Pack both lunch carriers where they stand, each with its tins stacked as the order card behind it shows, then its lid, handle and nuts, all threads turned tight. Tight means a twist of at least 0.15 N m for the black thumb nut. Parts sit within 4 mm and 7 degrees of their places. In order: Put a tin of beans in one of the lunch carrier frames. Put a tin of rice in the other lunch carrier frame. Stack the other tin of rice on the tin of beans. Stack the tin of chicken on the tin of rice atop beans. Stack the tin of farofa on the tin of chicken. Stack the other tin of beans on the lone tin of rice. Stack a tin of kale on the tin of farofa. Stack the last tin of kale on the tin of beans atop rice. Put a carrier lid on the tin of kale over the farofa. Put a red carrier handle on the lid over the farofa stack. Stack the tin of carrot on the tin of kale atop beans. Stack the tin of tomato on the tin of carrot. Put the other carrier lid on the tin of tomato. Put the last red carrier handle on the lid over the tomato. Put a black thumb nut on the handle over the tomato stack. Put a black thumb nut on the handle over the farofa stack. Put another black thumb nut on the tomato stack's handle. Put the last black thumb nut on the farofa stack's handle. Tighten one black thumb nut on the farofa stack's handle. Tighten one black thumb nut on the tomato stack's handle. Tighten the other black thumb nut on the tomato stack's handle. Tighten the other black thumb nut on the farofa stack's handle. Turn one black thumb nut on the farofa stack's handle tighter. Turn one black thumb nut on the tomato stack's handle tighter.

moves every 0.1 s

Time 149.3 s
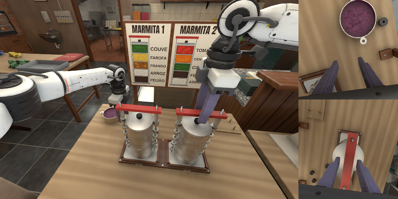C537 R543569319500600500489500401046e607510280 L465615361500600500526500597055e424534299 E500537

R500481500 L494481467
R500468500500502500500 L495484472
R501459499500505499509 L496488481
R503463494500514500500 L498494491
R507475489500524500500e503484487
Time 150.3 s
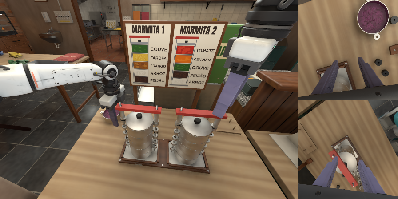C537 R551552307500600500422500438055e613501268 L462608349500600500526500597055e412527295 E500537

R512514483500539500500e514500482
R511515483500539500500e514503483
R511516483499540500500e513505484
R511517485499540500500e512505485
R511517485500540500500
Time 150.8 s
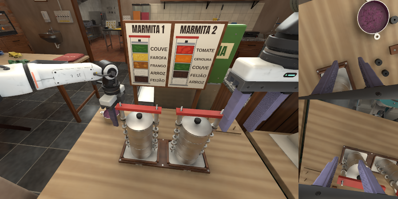C537 R557560298500600500400500508055e621503258 L462608349500600500526500597055e412527295 E500537

R510519485500540500500
R510521485500540500500
R509525487500540500500
R508527489500538500500e508509490
R505525492499531500500e506506493
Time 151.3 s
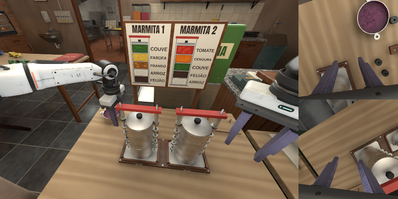C537 R563573290500600500433499574055e627509251 L462608349500600500526500597055e412527295 E500537

R502520495499522500500
R501512498500511500500
hold
R500500500500501500500
hold
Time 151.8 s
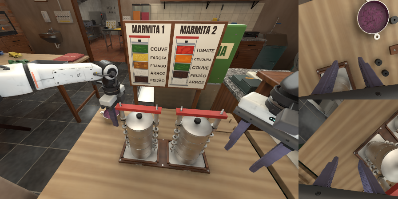C537 R563579289500600500450500586055e628510251 L462608349500600500526500597055e412527295 E500537

hold
B500500499
B503500489
B507500473
B509500460
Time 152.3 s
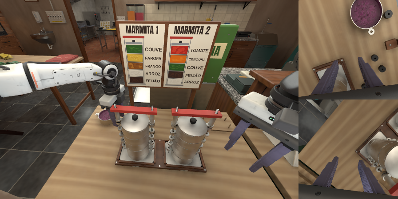C537 R563579289500600500450500587055e628510252 L462608349500600500526500597055e411527293 E500537

R502501500 L502500501 B509500460
R501500499 B507500472
L499500499
R498499501
hold
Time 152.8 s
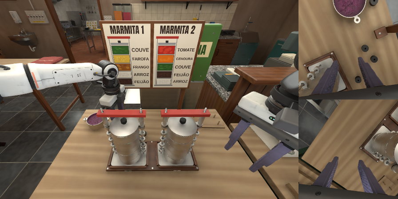C537 R563579289500600500450500586055e628510251 L462608349500600500526500597055e413527295 E500537

R500500500
hold
hold
hold
L501506506500496500500
L501512512500491500500
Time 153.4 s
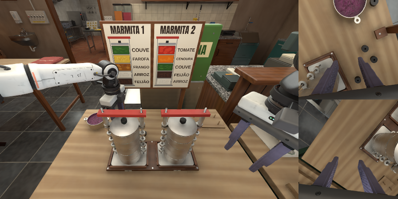C537 R563579289500600500450500586055e628510251 L462609350500600500524500597055e413528295 E500537

L502517516500487500500
L502517517500485500500
L502517517500484500500
L502516517501484500500
L501517517501484500500
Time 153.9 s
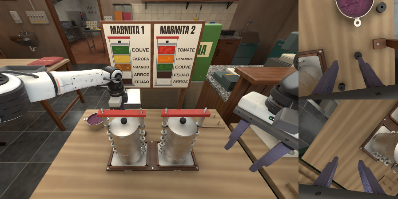C537 R563579289500600500450500586055e628510251 L463618359500600500496500600055e422535298 E500537

L501517517501484500500
L502516516500486500500
L502513514500490500500
L501508508501495500500
hold
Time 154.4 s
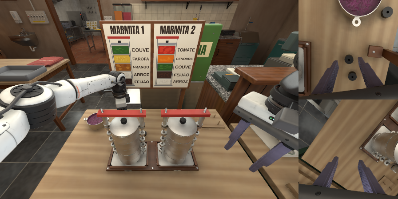C537 R563579289500600500450500586055e628510251 L464625366500600500474501597055e432542300 E500537

hold
hold
L500509501
L500517501
L500521500
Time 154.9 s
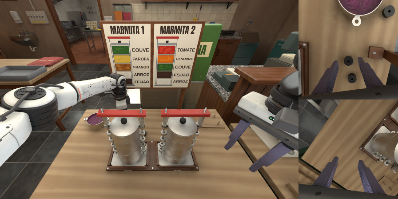C537 R563579289500600500450500586055e628510251 L464629367500600500474500597055e433544300 E500537

L500517500500499501466
L500511500
L500504500500500500500
hold
L500500500
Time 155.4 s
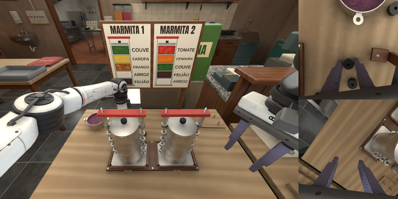C537 R563579289500600500450500586055e628510251 L464634367500600500474500596027e435547300 E500537

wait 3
L500500500500500500490
hold
hold
L500491500
L501479499500501500500
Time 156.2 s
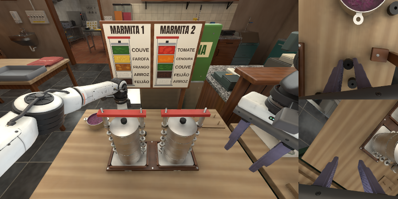C537 R563579289500600500450500586055e628510251 L464633367500600500474500596026e435546300 E500537

L505464495500504500500
L510454490500506500500
L514450486500508500500
L517450483499509500500
L519451481499510500500
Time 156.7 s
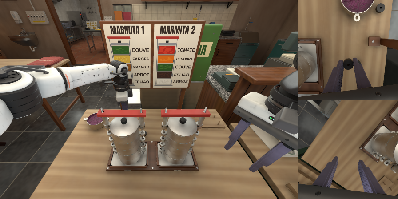C537 R563579289500600500450500586055e628510251 L470609361500600501486499599026e428531299 E500537

L521453479499510500500
L522454478499511500500e501471494
L523455478499511500500
L525456477499511500500
L526457475499511500500
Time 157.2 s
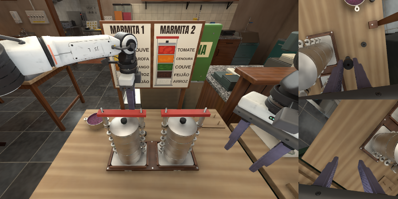C537 R563579289500600500450500586055e628510251 L482583349500600500506500600026e429516297 E500537

L526459474500511500500
L527460473500511500500
L529463471499511500500
L531466470499510500500
L534471468499509500500
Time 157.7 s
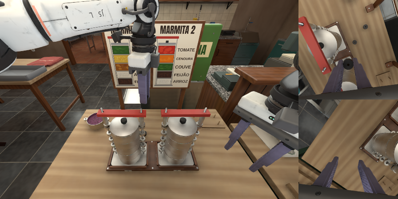C537 R563579289500600500450500586055e628510251 L498562334500600500526500596026e436505293 E500537

L534477467500508500500
L529486471500506499500
L522493479500504499500
L512498489
hold
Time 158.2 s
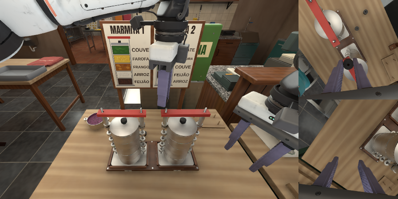C537 R563579289500600500450500586055e628510251 L512555321500600501536500593026e444501291 E500537

L500500500
hold
L500500500
L502501499
L504502498
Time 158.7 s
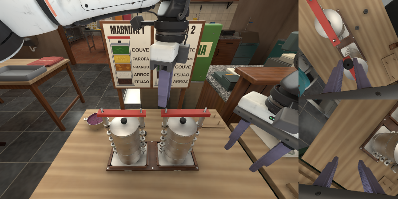C537 R563579289500600500450500586055e628510251 L512555320500600500536500593026e444501291 E500537

L504502498
L504503498
L504504498e503498499
L503505498
L501505499
